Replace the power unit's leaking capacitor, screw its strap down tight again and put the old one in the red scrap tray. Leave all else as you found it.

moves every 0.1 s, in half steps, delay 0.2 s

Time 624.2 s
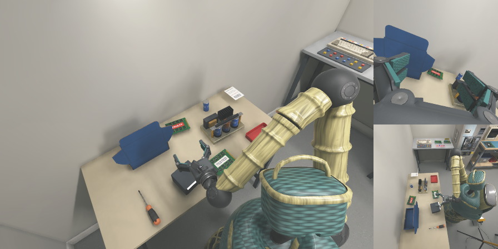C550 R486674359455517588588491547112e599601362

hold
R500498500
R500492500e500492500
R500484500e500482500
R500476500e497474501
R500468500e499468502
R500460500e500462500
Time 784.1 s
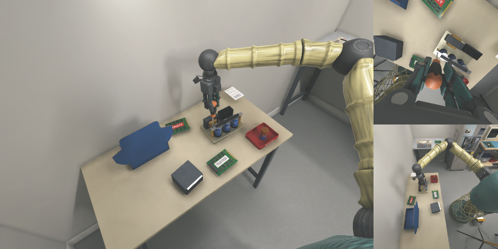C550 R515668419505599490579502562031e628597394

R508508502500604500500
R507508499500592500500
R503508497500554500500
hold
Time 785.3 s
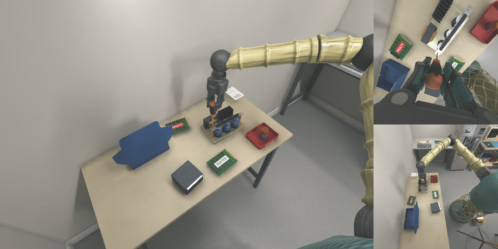C550 R518668419491599496568503426031e638590390

hold
hold
R500504500496496498500
R498498499498488499500
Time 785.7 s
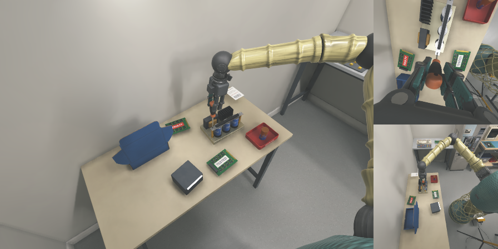C550 R519668419490599498543503410031e639589389

R499490497497490501500
R499480497498490504500
R498468499498460504500
R497464503501424503500
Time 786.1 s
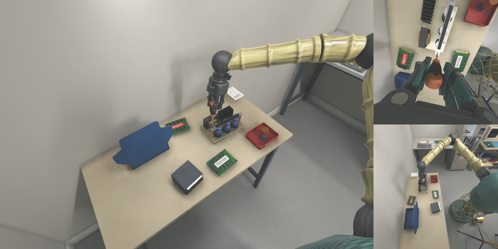C550 R519667419490599497548502412031e639589389

R499474511501408503500
R505488513499404502500e489520510
R511494514499404502500e488524512
R515496516500404500500e489522510
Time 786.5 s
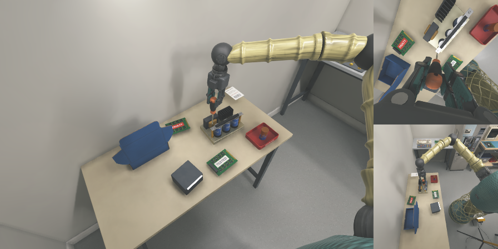C550 R519661420490599491583503444031e639591390

R517496515500404500500
R520496514500402500500
R523496513500400500500
R526496514500400500500
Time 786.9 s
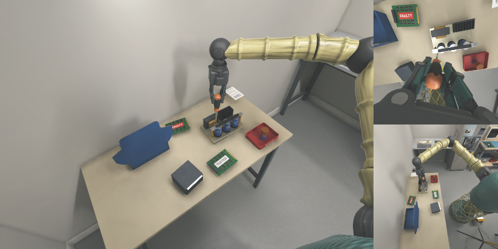C550 R522660423498599486599504513031e636595392

R528496515502400501500
R533498515502398501500
R535498514501396498500e517516501
R538498513501398498500
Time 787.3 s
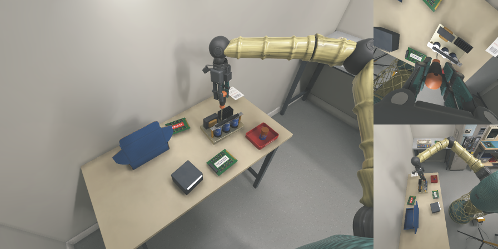C550 R528659427508599488563504578031e636597392

R540500514500398500500
R540498514500398500500
R542498515500400500500
R542500513501400498500
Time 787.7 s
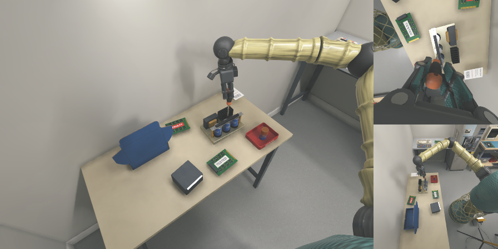C550 R536660430514599497490504599031e642600392

R542502515501402498500
R542502515500404500500e554526488
R540500514500406500500e558528485
R540502514500404500500e556530484
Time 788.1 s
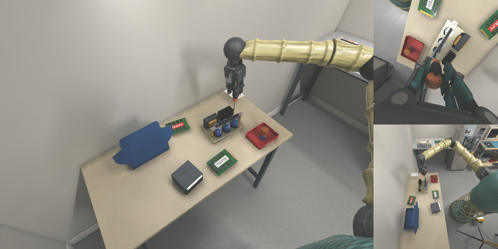C550 R545660434512599508424504565031e652603390

R537502515501404498500
R534502516503406499500
R531502514500408500500
R529502513500408500500
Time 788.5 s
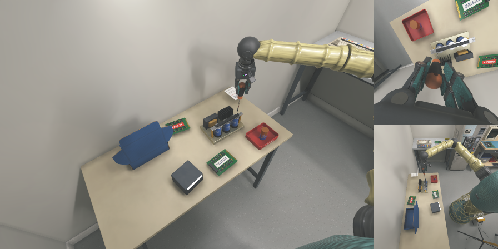C550 R554660437504599514400504499031e664609386

R525502514501412498500
R515500509503440499500
R504498502502476501500
R499498497500496500500
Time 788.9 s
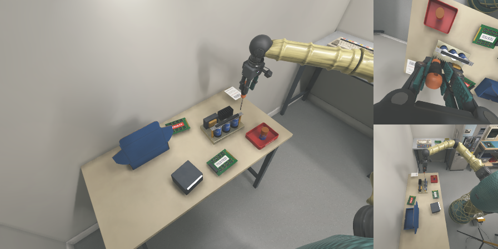C550 R561661440494599513423504436031e673613383

hold
hold
R498506499498494499500
R497514497496488498500
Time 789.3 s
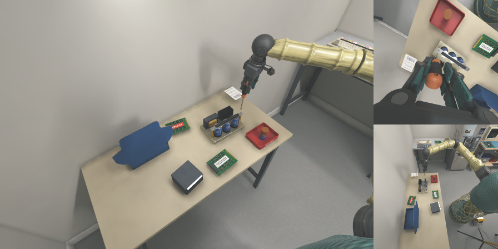C550 R561661441493599512431504428031e674614382

R498518495497488497500
R500520496499492497500
R500520496500496500500
R502520496
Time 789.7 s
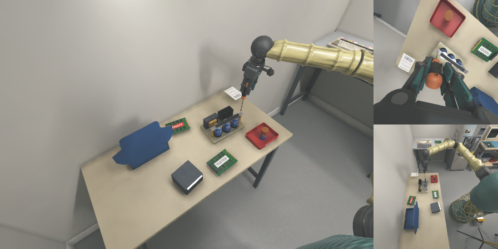C550 R561664441493599510436504424031e673614382

R501512498
R499504497
hold
R498504499
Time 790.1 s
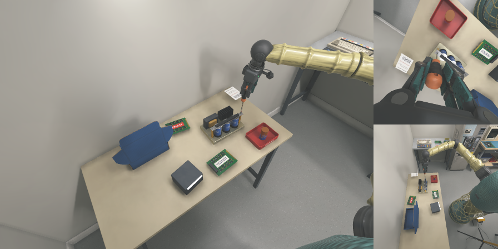C550 R562668440493599510437503422031e674616382

R498504499498502499500
R496504498498532499500
R494506495498570499500e485500509
R492506494498590499500
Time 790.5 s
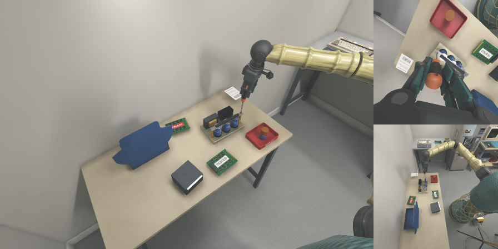C550 R561668440493599510436504423031e674615382

R491506496497596501500
R491506496497598501500
R490506498497598501500
R491506500497600501500
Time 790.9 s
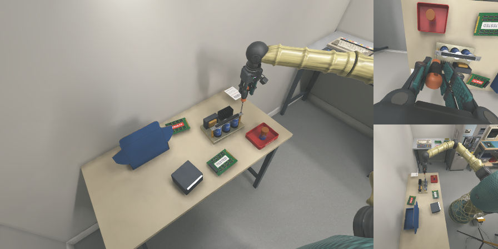C550 R560668439500599512404504473031e670614384

R490506502497604501500
R492506503497606501500e473496512
R494506504497606501500
R496506505499606502500
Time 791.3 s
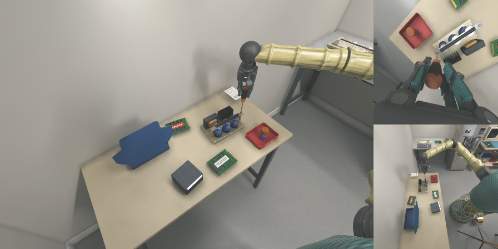C550 R558668440508599509411503546031e664610387

R496506505499608502500
R497506507497608501500
R498506508497610501500
R501506507497612501500e497506503
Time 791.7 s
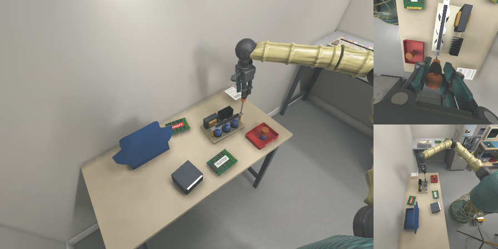C550 R557668441511599501471502596031e659609388

R504506506499612502500
R505506504499612502500
R505506504499610502500
R505506503498608499500
